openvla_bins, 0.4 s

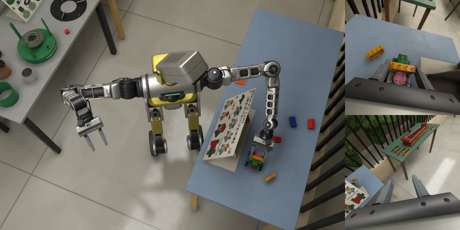R -328 137 1522, 39 90 20, -89 42 -15, 50. L 468 236 1876, -26 91 33, -92 -34 20, 63. Base. Camera 1914, -4 -42 -91

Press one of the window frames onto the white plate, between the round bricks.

128 128 128 128 128 128 116 128 127 121 127 128 128 122 128 128 128
